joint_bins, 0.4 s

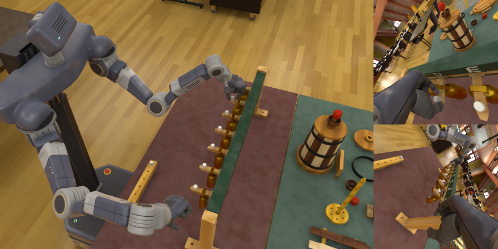R joints 35 85 -40 39 85 -100 -94, 639 -300 305, 34 1 -94, -3 100 0, 18, tips 15 24 125, 15 70 125, 6 43 74, -10 40 66, -22 39 60. L joints -6 69 25 64 -43 -93 5, 644 345 271, -9 10 -99, -82 -58 2, 11, tips 15 -27 124, 16 -63 126, 7 -44 69, -10 -41 61, -22 -40 56. Torso joints 540. Base. Camera 815 -703 1256, -24 62 -75, 93 36 0

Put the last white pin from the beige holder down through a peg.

128 128 128 128 128 128 128 47 128 128 128 128 128 128 128 128 128 128 128 128 128 128 128 126 134 132 127 122 126 124 32 128 128 128 128 128 128 128 128 130 128 129 129 128 128 130 128 128 128 128
